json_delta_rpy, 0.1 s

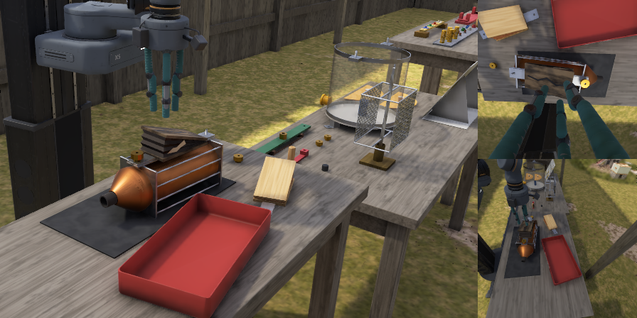R 404 -204 228, 0 1 -100, 57 -82 -1, 40. Base. Camera 994 -1246 638, -33 85 -40, 92 39 6

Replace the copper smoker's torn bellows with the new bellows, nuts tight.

{"arm": {"position": {"x": -5.6, "y": -21.1, "z": -2.0}, "rotation": {"roll": 0.0, "pitch": 0.1, "yaw": -7.0}}}
